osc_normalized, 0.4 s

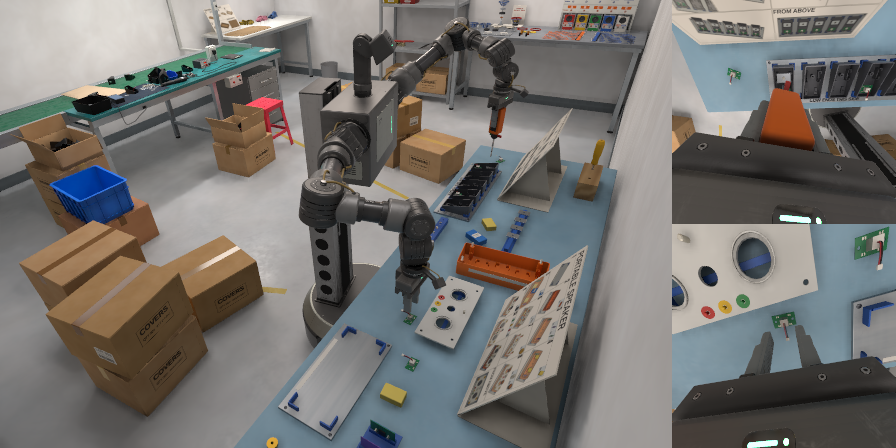R 377 -564 64, 0 0 -100, -25 -97 0, 32. L 502 367 244, 0 0 -100, -45 -89 0, 42. Base. Camera 541 -1395 931, -34 75 -57, 93 37 -6

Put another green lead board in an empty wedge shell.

[0.002, -0.003, -0.041, 0.000, 0.000, 0.000, 0.42, 0.000, 0.000, 0.000, 0.000, 0.000, 0.000, 0.42, 0.000, 0.000, 0.000]
